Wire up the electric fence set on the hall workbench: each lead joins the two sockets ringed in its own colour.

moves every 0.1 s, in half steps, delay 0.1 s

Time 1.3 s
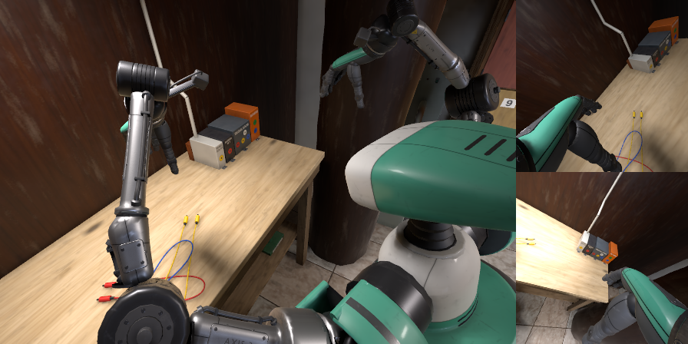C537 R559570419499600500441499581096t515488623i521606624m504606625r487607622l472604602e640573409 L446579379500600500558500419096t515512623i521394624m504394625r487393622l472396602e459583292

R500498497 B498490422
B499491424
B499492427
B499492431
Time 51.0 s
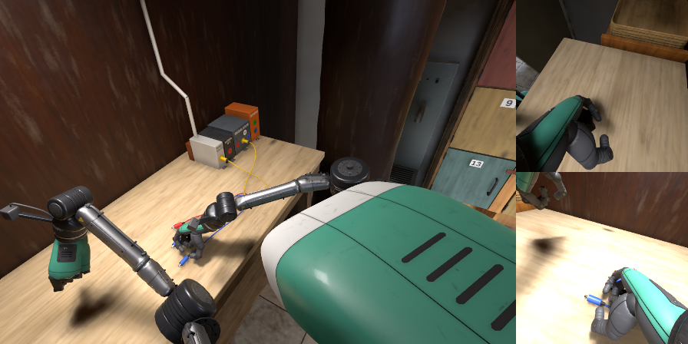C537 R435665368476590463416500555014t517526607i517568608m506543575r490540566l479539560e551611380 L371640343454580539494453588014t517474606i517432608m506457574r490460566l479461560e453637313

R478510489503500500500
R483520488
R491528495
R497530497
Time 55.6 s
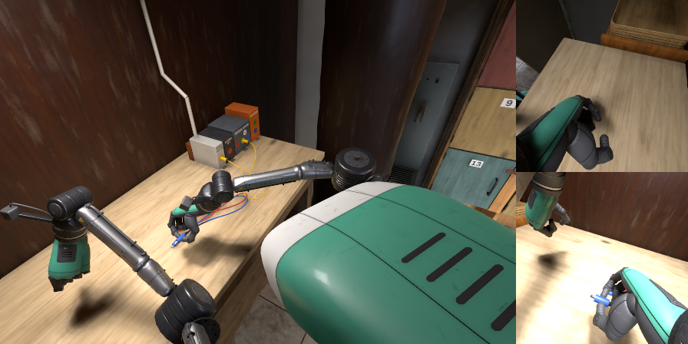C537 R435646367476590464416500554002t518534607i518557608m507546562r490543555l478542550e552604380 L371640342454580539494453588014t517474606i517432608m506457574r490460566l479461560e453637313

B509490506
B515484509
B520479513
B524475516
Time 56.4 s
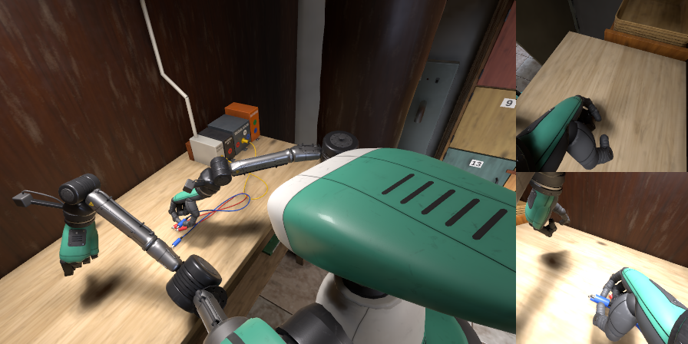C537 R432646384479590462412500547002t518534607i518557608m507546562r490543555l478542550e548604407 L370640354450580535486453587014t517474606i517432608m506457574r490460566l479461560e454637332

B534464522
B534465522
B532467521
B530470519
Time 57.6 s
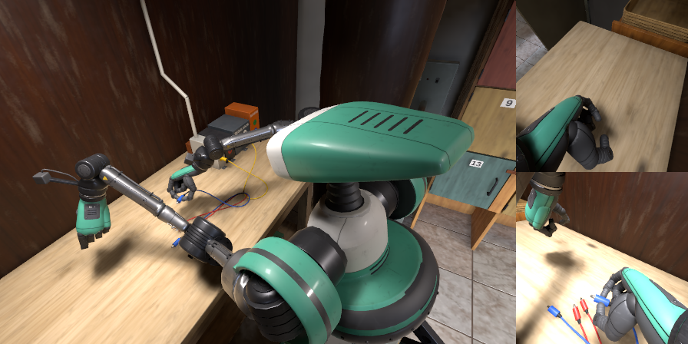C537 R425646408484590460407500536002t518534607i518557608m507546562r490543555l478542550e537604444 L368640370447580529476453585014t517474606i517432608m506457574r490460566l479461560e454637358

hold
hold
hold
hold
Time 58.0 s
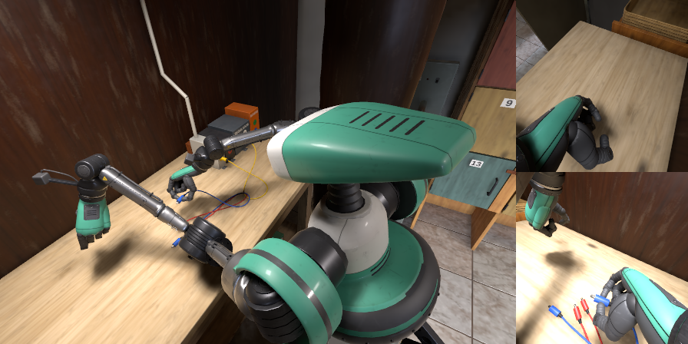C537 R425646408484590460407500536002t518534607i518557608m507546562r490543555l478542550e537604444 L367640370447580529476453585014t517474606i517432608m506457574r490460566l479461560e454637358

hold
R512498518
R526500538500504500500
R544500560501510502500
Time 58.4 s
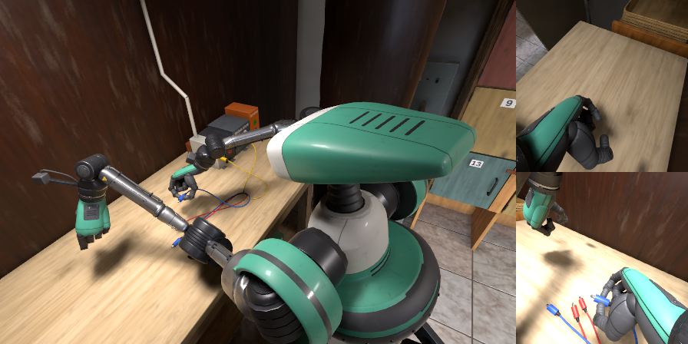C537 R428646411484590460407500537002t518534607i518557608m507546562r490543555l478542550e541604446 L367640370447580529476453585014t517474606i517432608m506457574r490460566l479461560e454637358

R558498577501516502500
R568498586500526503500
R573498588501534504500t502509495l501500501
R575498588504540505500
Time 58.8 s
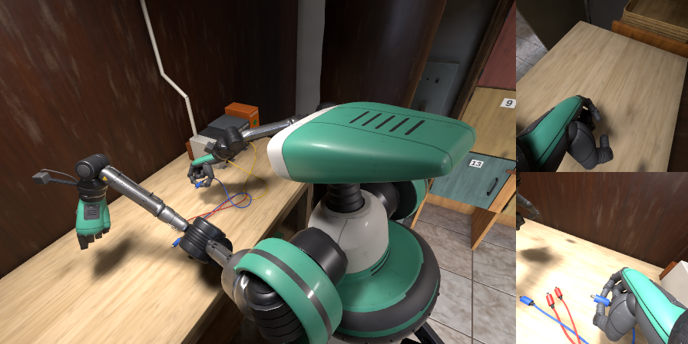C537 R441646430474590465416497554002t518534606i518557608m507546562r490543555l478542550e558604453 L368640370447580529476453585014t517474606i517432608m506457574r490460566l479461560e454637358

R577498587505544503500t501511494i502489494e585492515
R577500587505548503500t501512494i502488493e580492509
R574500587505552503500t501514492i503486491
R573500588508554504500t502516491i502484489
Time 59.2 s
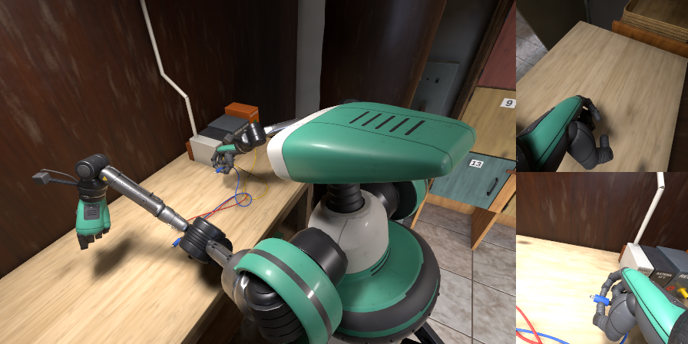C537 R457646450460589480440492580002t517534606i523556608m507546562r490543555l478542551e576603456 L368640370447580529476453585014t517474606i517432608m506457574r490460566l479461560e454637358

R571500589508554504500t504518490i499483488
R569500591507554502500i502483489
R568502589508554501500i503484489
R565502592510554500500e519496498
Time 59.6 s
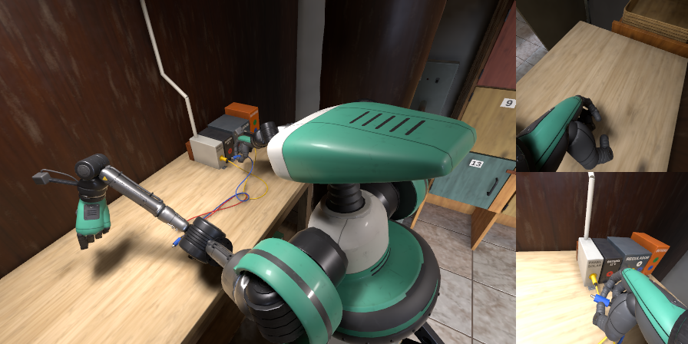C537 R473646470454589502477485596002t518534606i519556608m507546562r490543555l478542551e586605456 L368640370447580529476453585014t517474606i517432608m506457574r490460566l479461560e454637358

R564504593509552498500
R562504594509552498500
R560506595507550499500
R556508599507548496500
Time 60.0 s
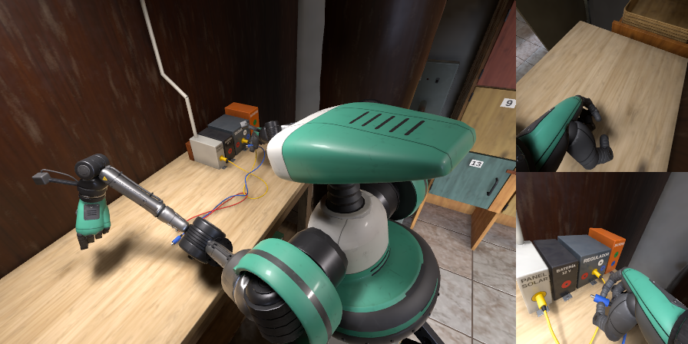C537 R486647492459588524515480597002t518534606i519556608m507546562r490543555l478542551e588605456 L368640370447580529476453585014t517474606i517432608m506457574r490460566l479461560e454637358

R553512599507546496500
R547516598507544496500
R541518601506538498500e471502503
R533526597505528496500
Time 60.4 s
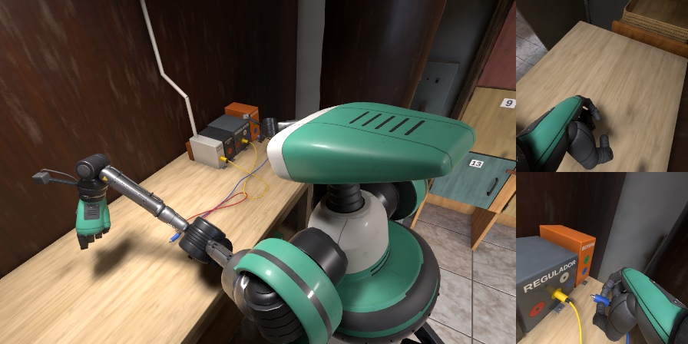C537 R496650512469587538542476588002t518534606i519556608m507546562r490543555l478542551e585607456 L368640370447580529476453585014t517474606i517432608m506457574r490460566l479461560e454637358

R521532589503518497500
R505534563502510499500
R492530538
R490516516
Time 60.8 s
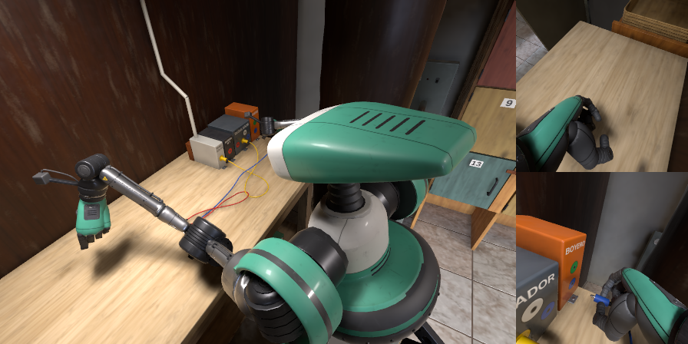C537 R500658529476587543552475582002t518534606i519556608m507546562r490543555l478542551e577609457 L368640370447580529476453585014t517474606i517432608m506457574r490460566l479461560e454637358

R495504504t503516491i503485490
Rt502514493i502486492
Rt502509496i502491495l500500499
Rt501507497i501493496
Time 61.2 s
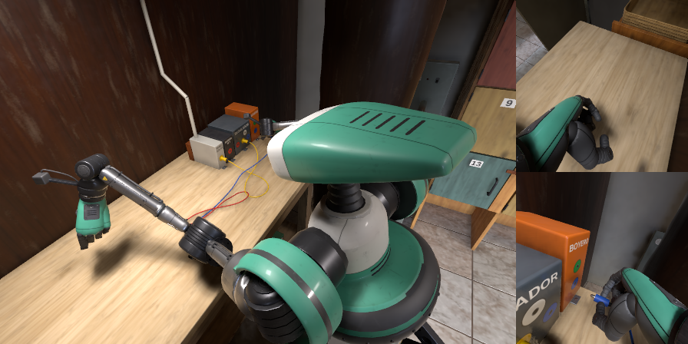C537 R499658530475587543551474582002t519534606i519556608m507546562r490543555l478542551e576610457 L368640370447580529476453585014t517474606i517432608m506457574r490460566l479461560e454637358

Ri501492495
Rt501508496
hold
R496498514499498498500
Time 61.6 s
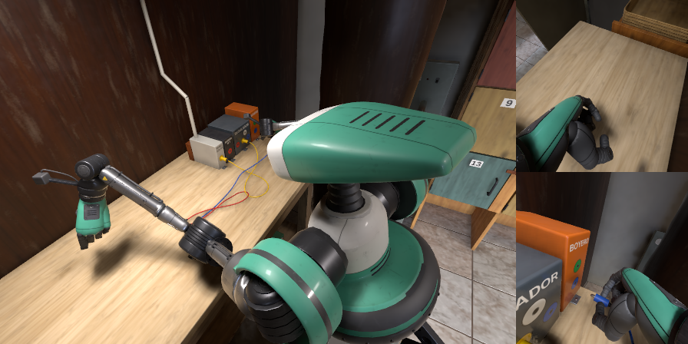C537 R499658530475587543551474582002t519534606i518557608m507546562r490543555l478542550e576610457 L368640370447580529476453585014t517474606i517432608m506457574r490460566l479461560e454637358

R488500536498494494500
R479502541496494493500
R474500532496496495500t501509496i502491495l500500501
R478498518t501511494i502489493
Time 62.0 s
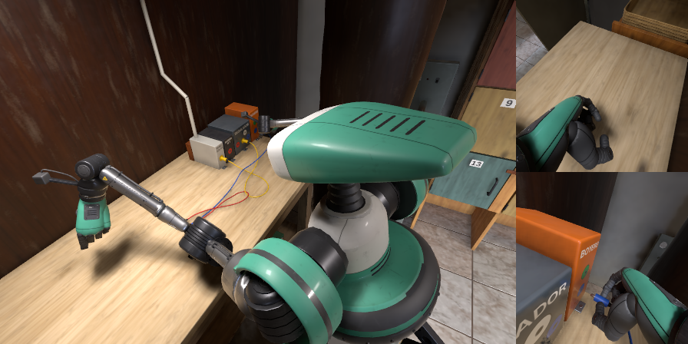C537 R495659537477589540547475584002t520534606i519557608m507546562r490543555l478542550e568611456 L368640370447580529476453585014t517474606i517432608m506457574r490460566l479461560e454637358

Rt501512494i502488493
Rt500508496i501492496
R502498499
Ri500491495
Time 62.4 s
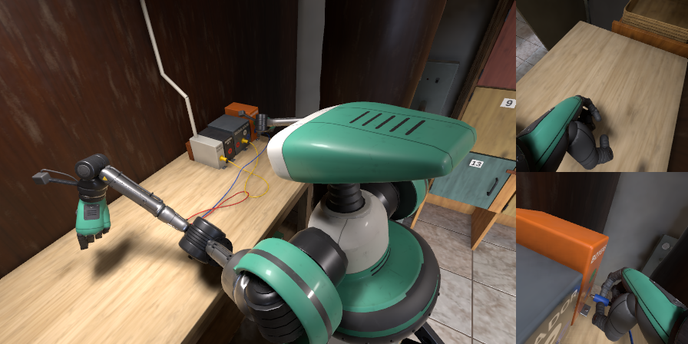C537 R494658538477589540547475584002t519534606i518557608m507546562r490543555l478542551e567611456 L368640370447580529476453585014t517474606i517432608m506457574r490460566l479461560e454637358

Ri502492495
R498500501
R495500504499498498500
R492500506499496498500
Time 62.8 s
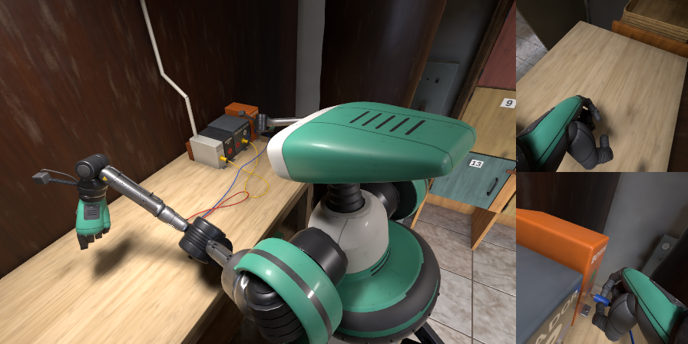C537 R493659538478589539547475585002t519534606i519557608m507546562r490543555l478542551e566611456 L368640370447580529476453585014t517474606i517432608m506457574r490460566l479461560e454637358

R491500508
R489500506
R490500503
R488500502t501509496i501490495
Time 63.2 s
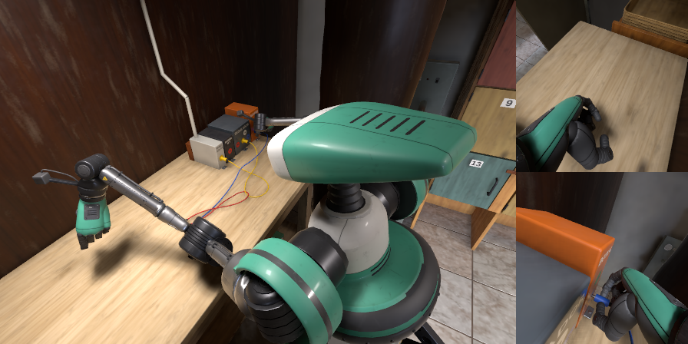C537 R492659539478589539546475585002t518534606i519557608m507546562r490543555l478542551e564611456 L368640370447580529476453585014t517474606i517432608m506457574r490460566l479461560e454637358

R491500502t502511495i502489494
Rt502513494i502487493
Rt503514492i502485490
Rt502516491i499483487
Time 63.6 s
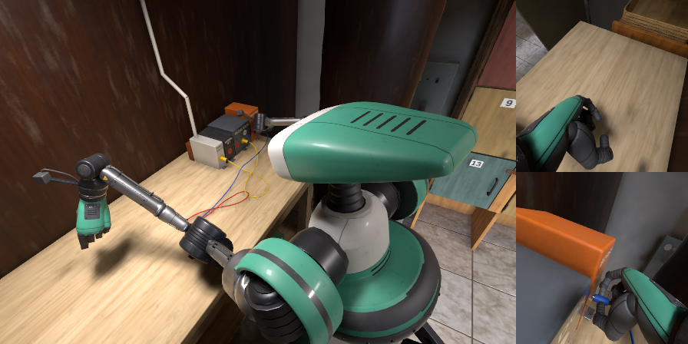C537 R492659540477589539546475585002t518534606i521557608m507546562r490543555l478542551e563612455 L368640370447580529476453585014t517474606i517432608m506457574r490460566l479461560e454637358

Rt503517491i501482488
R494498499502498499500i503483489
hold
R490500498
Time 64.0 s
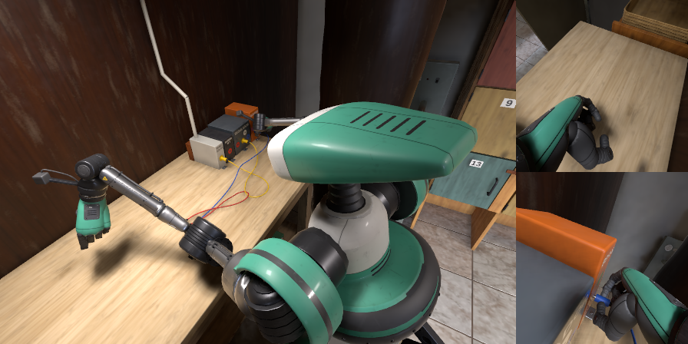C537 R491659540478589539546474585001t518535606i519557608m507546562r490543555l478542551e563612455 L368640370447580529476453585014t517474606i517432608m506457574r490460566l479461560e454637358

R486500496
R482500497
R479502499
R477502498
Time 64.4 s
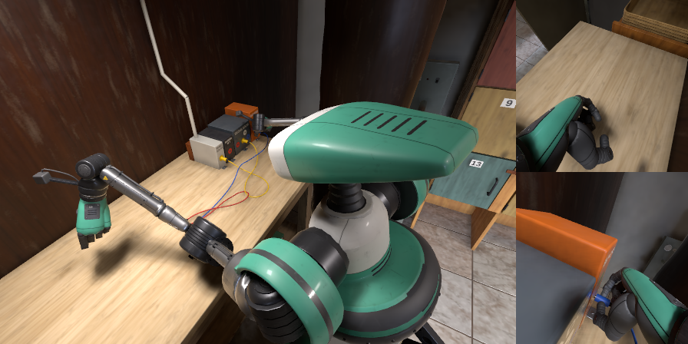C537 R490659540478589540546474585001t518535605i519557608m507546562r490543555l478542551e561612455 L368640370446579529476453585014t517474606i517432608m506457574r490460566l479461560e454637358

R477504498
R477504498
hold
Rt502516491
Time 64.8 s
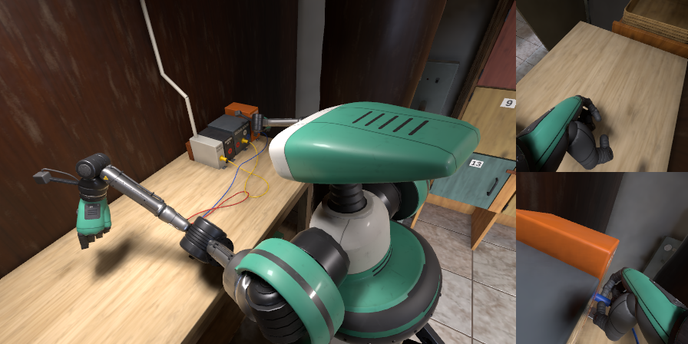C537 R490659540478589540547474585001t518535605i518557608m507546562r490543555l478542551e560612455 L368639370446579529476453585014t517474606i517432608m506457574r490460566l479461560e454637358

hold
hold
R479506499t503521487i505478484
R474506500t503522486i505477483
R473506502
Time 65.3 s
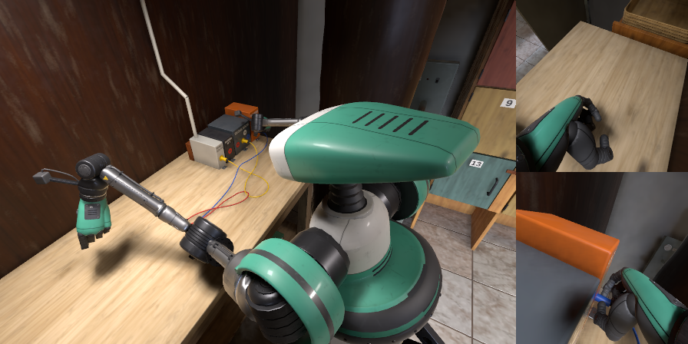C537 R490659540478589540547474584001t517536605i518558608m507546562r490543555l478542551e559612455 L368639370446579529476453585014t517474606i517432608m506457574r490460566l479461560e454637358

hold
R482504500
R492502499
R500500500
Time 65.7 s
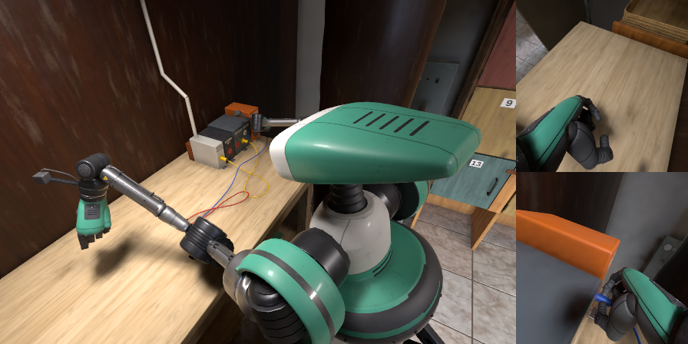C537 R489659540478589540547474585001t517536605i518558608m507546562r490543555l478542551e560612455 L368639370446579529476453585014t517474606i517432608m506457574r490460566l479461560e454637358

R506500498
R506500498
hold
hold
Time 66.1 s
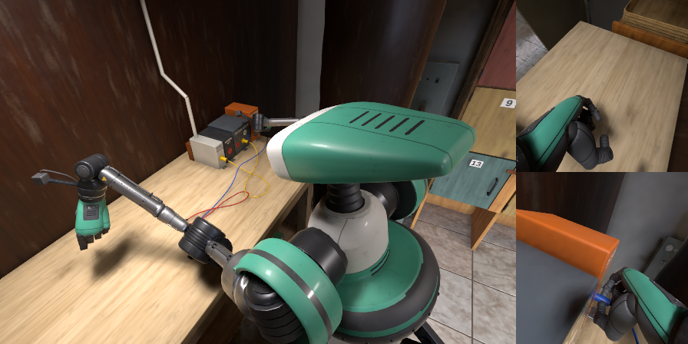C537 R490659540477589539545474585001t518536605i519558608m507546562r490543555l478542551e562612455 L367640370447580528475453585014t517474606i517432608m506457574r490460566l479461560e454637358

Rt502521487
R500498500t501511494i502488493
Rt499500500i500499500
Rt500499500i500501500
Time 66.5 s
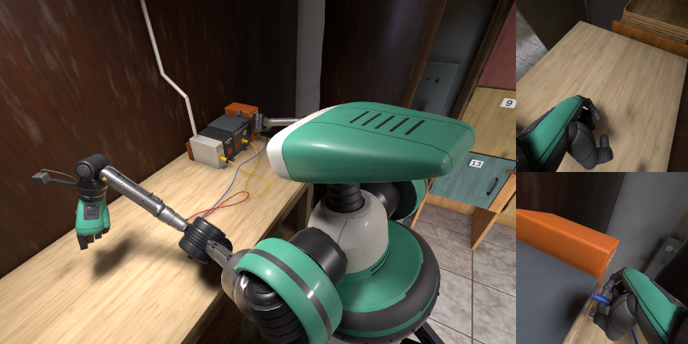C537 R490659540478589539545474585001t518535605i518558608m507546562r490543555l478542551e562612455 L367640370447580529476453585014t517474606i517432608m506457574r490460566l479461560e454637358

R501500502t500499500i500501500
Rt500498500i500501499
R503498500t500496501i500503500
R509484492498500501500t499493500i499508499m500499505r500499502l500500502
R517466483498500504500t499492500i499506500m500498507r500498506l501498505
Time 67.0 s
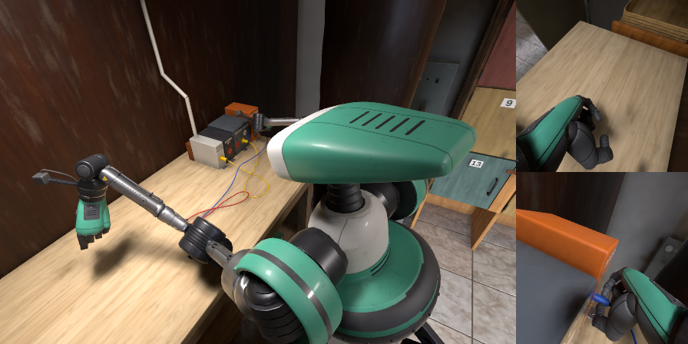C537 R491658540478589539545474585009t518530606i518563608m507545563r490543556l477542551e563611456 L367640370447580529476453585014t517474606i517432608m506457574r490460566l479461560e454637358

R534448469498498507500t499497500m500498507r500499504l501497506
R553440461496498508500t500499500i500502500m500500506r500499506l501499503
R568440457495498509500m500500505r500499505l500500502
R574446457495500509500r500499505l500500502
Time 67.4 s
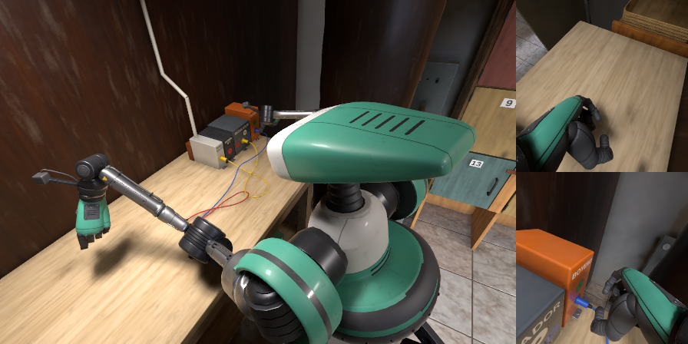C537 R499647533473589537546478586014t517526606i517567608m507544571r490541562l478540556e575607457 L368640370447580529476453585014t517474606i517432608m506457574r490460566l479461560e454637358

R566458464497500505500r500500502
R551472474r500500501
R527486486l501500501
R509494495
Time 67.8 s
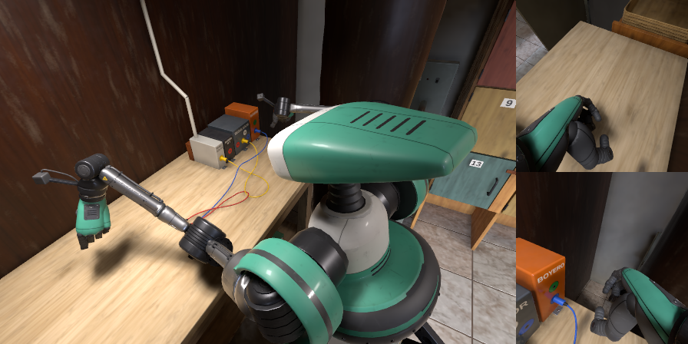C537 R512639526469588536546481587015t518526606i517568608m507543574r490540566l478540558e594606454 L368640370447580529476453585014t517474606i517432608m506457574r490460566l479461560e454637358

hold
R500500500l500499501
B499500501
B495498511
B487494528
